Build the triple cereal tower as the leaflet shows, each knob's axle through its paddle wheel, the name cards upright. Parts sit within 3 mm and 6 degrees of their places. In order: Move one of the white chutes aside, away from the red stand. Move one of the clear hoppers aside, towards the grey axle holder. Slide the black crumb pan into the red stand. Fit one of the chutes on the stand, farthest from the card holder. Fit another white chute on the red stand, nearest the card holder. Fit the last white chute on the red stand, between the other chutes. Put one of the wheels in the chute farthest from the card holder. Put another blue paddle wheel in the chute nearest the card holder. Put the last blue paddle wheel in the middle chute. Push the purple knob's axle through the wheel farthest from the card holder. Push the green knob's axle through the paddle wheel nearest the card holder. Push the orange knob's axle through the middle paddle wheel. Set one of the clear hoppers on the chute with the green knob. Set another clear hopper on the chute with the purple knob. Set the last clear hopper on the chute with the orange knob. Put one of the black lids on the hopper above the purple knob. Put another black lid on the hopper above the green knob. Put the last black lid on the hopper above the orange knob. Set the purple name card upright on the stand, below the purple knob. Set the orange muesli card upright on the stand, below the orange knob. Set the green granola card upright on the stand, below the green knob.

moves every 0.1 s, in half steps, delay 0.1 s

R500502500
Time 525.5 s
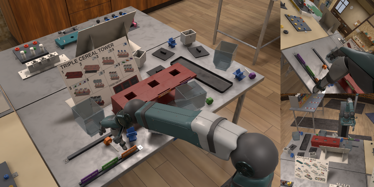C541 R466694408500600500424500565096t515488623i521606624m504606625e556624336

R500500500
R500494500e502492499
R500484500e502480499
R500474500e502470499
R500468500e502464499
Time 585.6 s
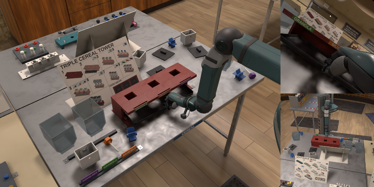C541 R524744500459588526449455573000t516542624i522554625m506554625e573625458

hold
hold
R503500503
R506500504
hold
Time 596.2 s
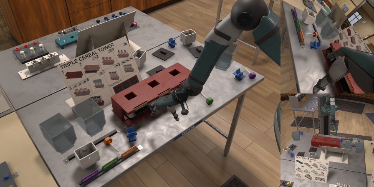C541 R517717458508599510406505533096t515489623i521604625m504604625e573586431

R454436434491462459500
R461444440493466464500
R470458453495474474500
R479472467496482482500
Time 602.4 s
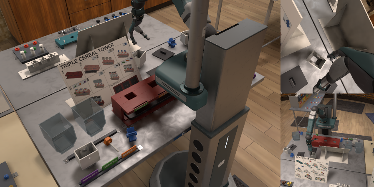C541 R491706604548585477428553544096t515489623i521604625m504604625e526584546

R479532484488484492500
R490544491494492496500
R499534496497498499500
R501514497
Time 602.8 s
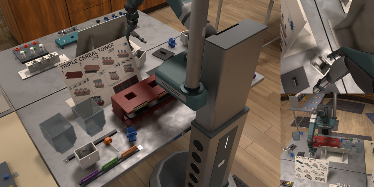C541 R487712601555580476427560532096t515489623i521604625m504604625e520592549

hold
hold
hold
hold
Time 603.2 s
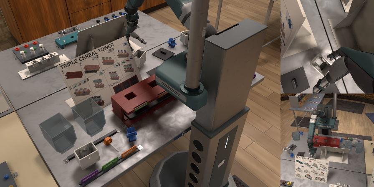C541 R487713601555580475427560533096t515489623i521604625m504604625e520593550

R501528497
R501556497500504500500
R499574498
R499570498500504500500
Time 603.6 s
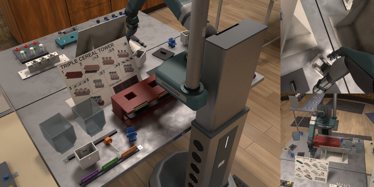C541 R487720601555580474428561534096t515489623i521604625m504604625e519597552

R500558496
R502544495503502501500
R503534497
R503528497
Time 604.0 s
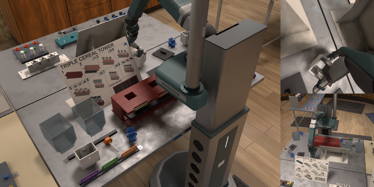C541 R487731601554580474428560535096t515489623i521604625m504604625e516605555

R502516499500500500500
R501506497
hold
hold
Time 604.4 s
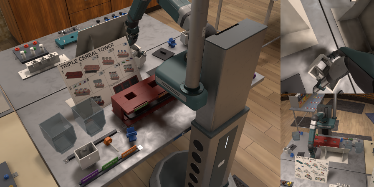C541 R487734601554580473428560535096t515489623i521604625m504604625e516608556

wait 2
Rt500505501i500494501m500495500
hold
Rt500507500i500494500m500494500
Rt500501500i500496499m500495500
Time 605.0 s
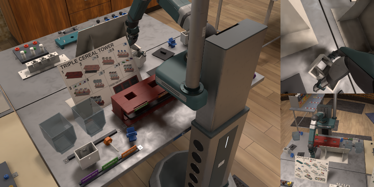C541 R487734601554580474428560535091t515493624i521598626m504600625e516607556

Rt500499500i500496500m500495500
Ri500495500m500495500
Ri500494500m500495500
Rm500495500
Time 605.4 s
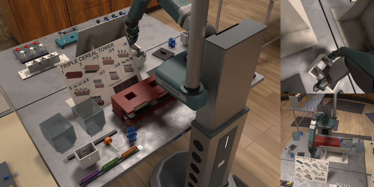C541 R487734601554580474428560535086t515492624i521593625m504593625e516607556

Ri500501500m500495500
Rm500495500
Rt500507501i500495500m500499500
Rt500514502i500490500m500497500
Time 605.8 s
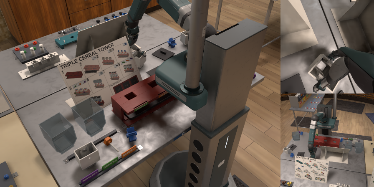C541 R487734601554580474428560535085t515492624i521592625m504590625e516607556

Rt500521503i500486500m500495500
Rt500520502m500493499
R503490497t500520502i499486500m500492499
R503472497
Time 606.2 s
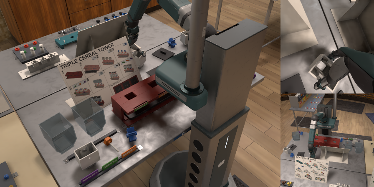C541 R487734601554580474428560535078t515496625i521589625m504590625e516607556

R503454497m500493500
R504448499t500514500i500487499m500493500
R502444499t500509499i500488499
R503442497t500510498i500487498m500495499
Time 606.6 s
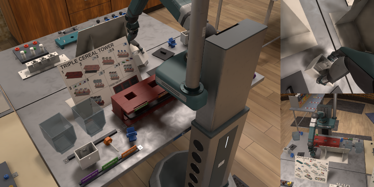C541 R487725601554580474428560535057t515509626i521581625m504582625e517601554

R508440486503504501500t501512498i500487498m500495499
R517436470505510502500t501514498i500487498m500494499
R529436451507518506500t501517498i500486498m500493500
R540436434509524507500t501518498i500485498
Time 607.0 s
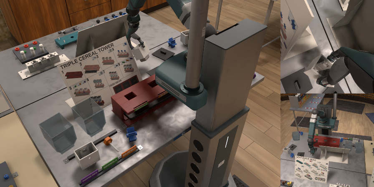C541 R489712597552581473429558540056t515508625i521578625m504580624e521591549

R546440423510528509500
R546442417510528511500
R540446413510526511500
R528448409509522512500
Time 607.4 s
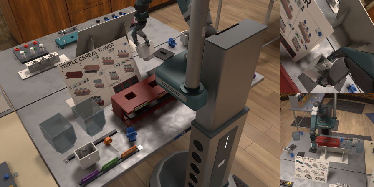C541 R497700582540587472434549557055t515508624i522578625m505579625e530573535

R510452405509516512500
R492458403507512514500
R481464407507506514500
R478470418505504513500
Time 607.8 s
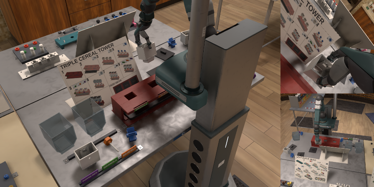C541 R498691563528592474437538567055t515508624i522577625m505579625e539561518

R483480442503502508500
R489490470
R493498488
R496500495500500500500t502519499
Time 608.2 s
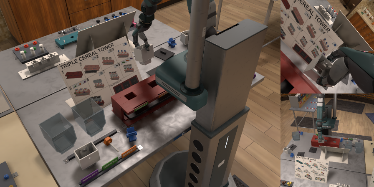C541 R495687554523594476435534569055t515508624i522577625m505579625e543557508

R498500494500500500500
B497500500
B487500500
B472500500
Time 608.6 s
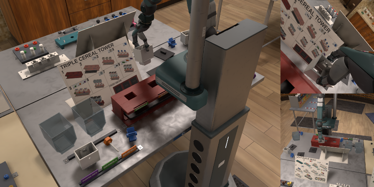C541 R495688553523594475435534569055t515508625i522577625m505579625e543557507

B457500500
B446500499
B439500499
B433500499
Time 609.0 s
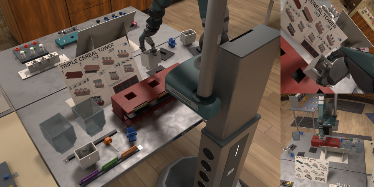C541 R506687539523594475436534569055t515508625i522577625m505579625e552557496

B436500499
R502500495 B443500499
B453500499
B465500499
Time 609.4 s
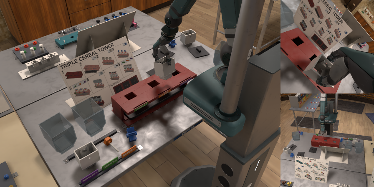C541 R522687519523594475436533569055t515508625i522577625m505579625e568557475

B480500499
hold
hold
hold
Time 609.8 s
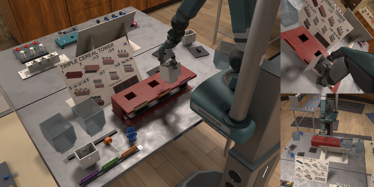C541 R526687513523594475436533569055t515508625i522577625m505579625e574557467

hold
hold
hold
hold
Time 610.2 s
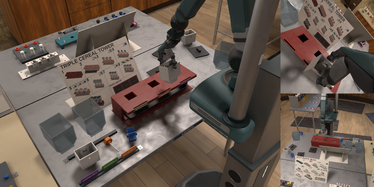C541 R526688514523594475436534569055t515508625i522577625m505579625e574557467

R512502526506504504500
R523502557514508508500
R534504588519512510500
R542506602522512509500
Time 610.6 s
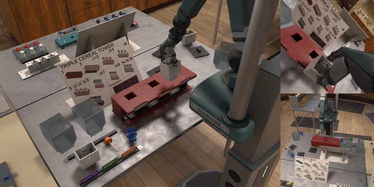C541 R528688522519596480438527573055t515508625i522577625m505579625e574557469

R546504600524512508500
R543504593524510506500
R536516570518506504500
R527534543511502502500
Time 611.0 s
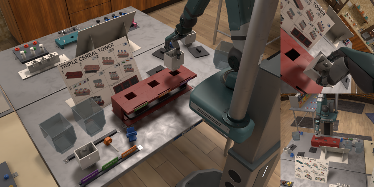C541 R535689541513599493443513581055t515508625i522577625m505579625e575559476

R516544522
R510544509503500501500
R507530502
hold
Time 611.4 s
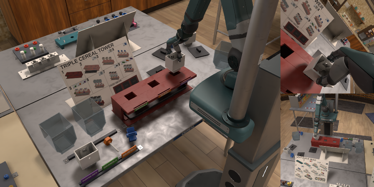C541 R537698545512599497443510582055t515508625i522577625m505579625e572563485

hold
hold
R506500500
hold
R506502500
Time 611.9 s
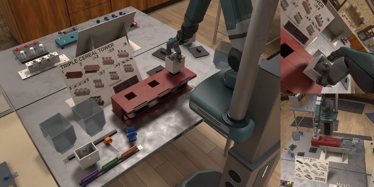C541 R537698545512599497443509582055t515508625i522577625m505579625e571564486

R508504499502498499500
R508510499
R506516500
R504520500
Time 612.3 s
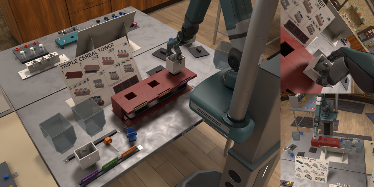C541 R537700545513599498442509581055t515508625i522577625m505579625e571565487

R504522500t502519498i499487498
R504522499
R506522498
R506520500
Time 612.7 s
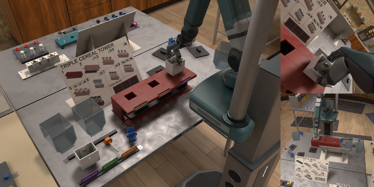C541 R537704545513599498442509581055t516508625i521578625m505579625e569567491

R506516500
R506512500
hold
hold
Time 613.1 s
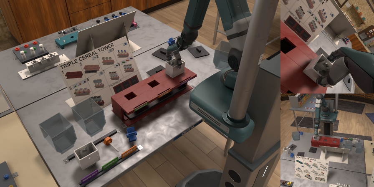C541 R537707545513599498442509581055t517508624i521578625m504578625e568569493

R506502500t500514499i500490499m500496499
Rt500505500i500496500m500499500
Rt500499500i500501500m500501500
Rt500497500i500503500m500503500
Rt500495500i500505500m500505500
Rt499490500i500515500m500513500
Rt499494500i500512500
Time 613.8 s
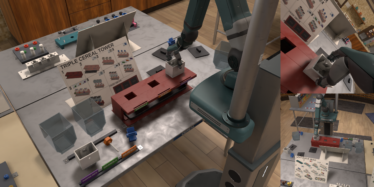C541 R537707545513599498442509581065t517503625i521582626m504583625e568569494

Rt499500500m500507500
R504498500i500501500
R504484500
R504466499
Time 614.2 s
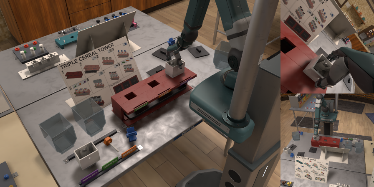C541 R537707546513599498442509581077t516500625i521593626m504592625e568569493

R506454498
R506452498
R504450500
R504452500
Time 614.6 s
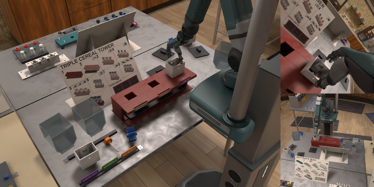C541 R537698545513599498442509581077t515501625i521593626m504592625e571565487

R504468500
hold
hold
hold
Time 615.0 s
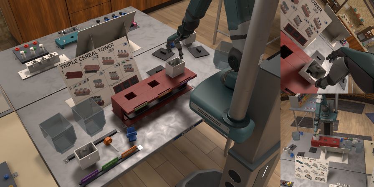C541 R537692545513599498442509581077t515501625i521593626m504592625e574561481

hold
hold
R484502474497500503500t500489499i500509500m500512500
R459502447492498507500
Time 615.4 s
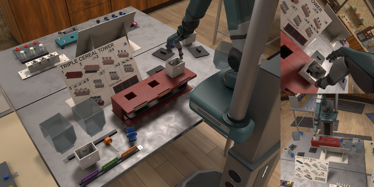C541 R537692545512599498442509581077t515500625i521593626m504593626e574561481

R437502421488496509500t500491499i500509499
R424502409486496507500
R417504401484494508500
R413506396484494508500
